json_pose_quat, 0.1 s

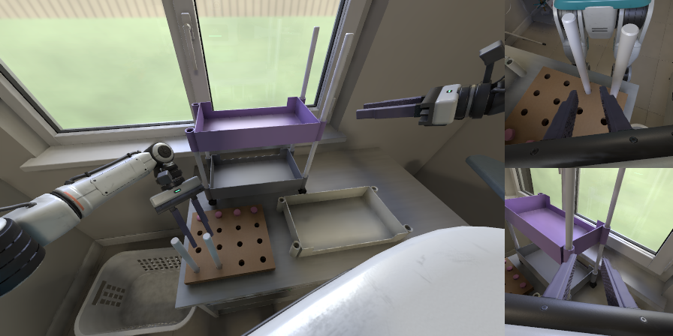R 418 -513 1158, 85 32 -41, 35 -94 0, 44. L 397 8 890, -67 -15 -73, -22 98 0, 40. Base. Head -25 44. Camera 145 -35 1370, 65 -31 -69, -42 -91 0
{"right": {"position": [0.418, -0.513, 1.158], "rotation": [0.096, -0.827, -0.147, -0.533], "gripper": 0.044}, "left": {"position": [0.397, 0.008, 0.890], "rotation": [0.366, 0.103, -0.924, 0.040], "gripper": 0.040}, "base": [0.000, 0.000, 0.000], "head": [-0.438, 0.767]}

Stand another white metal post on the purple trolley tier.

{"right": {"position": [0.400, -0.513, 1.144], "rotation": [0.094, -0.829, -0.147, -0.531]}, "left": {"position": [0.381, -0.002, 0.879], "rotation": [0.380, 0.109, -0.917, 0.042]}}
